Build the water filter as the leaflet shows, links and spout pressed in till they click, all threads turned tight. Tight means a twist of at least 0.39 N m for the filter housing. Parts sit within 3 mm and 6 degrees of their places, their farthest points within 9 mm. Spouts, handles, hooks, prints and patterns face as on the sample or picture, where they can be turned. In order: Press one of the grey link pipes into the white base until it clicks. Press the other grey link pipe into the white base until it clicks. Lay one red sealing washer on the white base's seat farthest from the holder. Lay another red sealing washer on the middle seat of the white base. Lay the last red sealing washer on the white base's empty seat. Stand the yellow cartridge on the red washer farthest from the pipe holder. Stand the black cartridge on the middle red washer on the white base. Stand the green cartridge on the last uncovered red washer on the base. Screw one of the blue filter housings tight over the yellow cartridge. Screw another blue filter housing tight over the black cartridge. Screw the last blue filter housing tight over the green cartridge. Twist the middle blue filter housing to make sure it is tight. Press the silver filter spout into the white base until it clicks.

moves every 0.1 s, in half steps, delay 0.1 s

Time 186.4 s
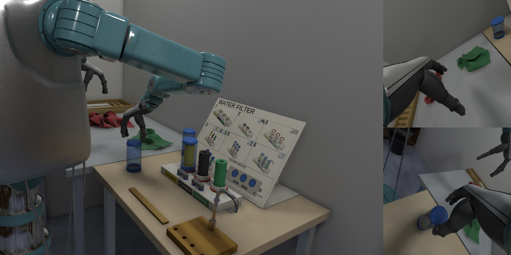C516 R453587508501600500417500556076t515501625i521592626m504592626e511519438 L401558560500600500445500416096t515512623i521394624m504394625e314511542

R504530499500500503500
R504534499t500504500i500497500m500495500
R502530499t500504500i500497500m500495500e495508504
R500518500t500504500i500497500m500495500e498502504
Rt500504500i500497500m500495500
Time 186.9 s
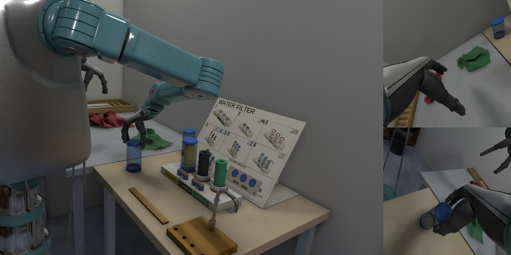C516 R454593507499600500417500556067t515506625i521589626m504586626e510522438 L402558560500600500445500416096t515512623i521394624m504394625e314511542

Rt500504500i500497500m500495500
Rt500504500i500497500m500495500
Rt500504500i500496500m500495500
Rt500504500i500496500m500494500
Rt500504500i500496500m500498500
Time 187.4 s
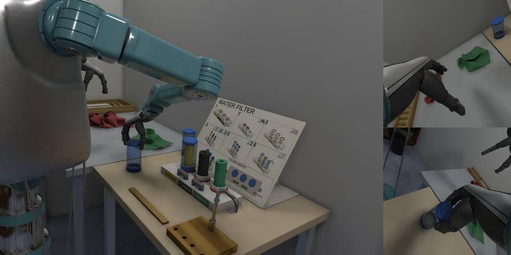C516 R454594508500600500417500556055t515511625i521584626m504579626e510522438 L401558560500600500445500416096t515512623i521394624m504394625e314511542

Rt500499500i500496500m500500499
R502496496i500495500
R506480485500494500500i500495500
R515460471500484500500i500495500
R529446453500466500500t501509499i500495499m500498500
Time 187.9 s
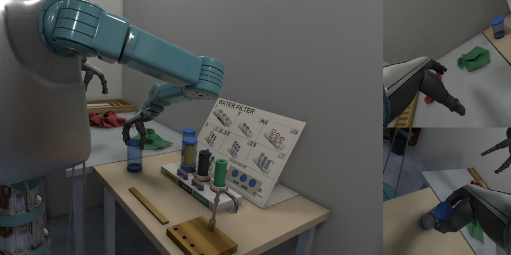C516 R454592506500600500416500555052t515510625i521578626m504578625e511521437 L401558560500600500445500416096t515512623i521394624m504394625e314511542

R544442436500450500500t502525496i500487497m500493499
R556440432500442500500t503539490i499478494m500488497
R563442434498440501500t503540489i499474493m500487497
R569444442497440500500t503541488i499471492m500485496
R574446449497440500500e511466484
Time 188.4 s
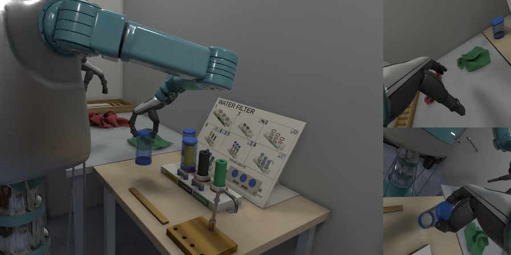C516 R467577491500600501401500515047t515514624i521577625m504576625e517514426 L401558559500600500445500416096t515512623i521394624m504394625e314511542

R580448457497440500500e508466494
R586448465498442501500e504470502
R592450475500442500500
R595452483499440498500
R598458493499440498500
